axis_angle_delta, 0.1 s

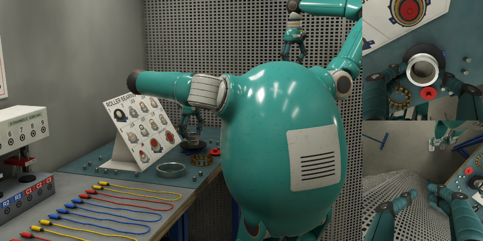R 324 -297 365, 1 -1 -100, 6 100 -1, 19, tips 0 -19 145, 12 17 146, -12 17 146. L 474 109 77, 1 0 -100, 35 -94 0, 58, tips 0 39 145, 12 -37 147, -12 -36 147. Base. Camera -1209 794 577, 91 -34 -24, -36 -93 -3

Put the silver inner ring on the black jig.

right position: 0.0 0.0 0.0; gripper: 1.9; thumb: 0.0 0.0 0.0; index: 0.0 0.0 0.1; middle: 0.0 0.0 0.1
left position: -0.3 -0.4 -0.4; gripper: 4.3; thumb: 0.0 -1.4 -0.2; index: 0.0 1.1 -0.1; middle: 0.0 1.1 -0.1
base: 0.0 0.0 0.0
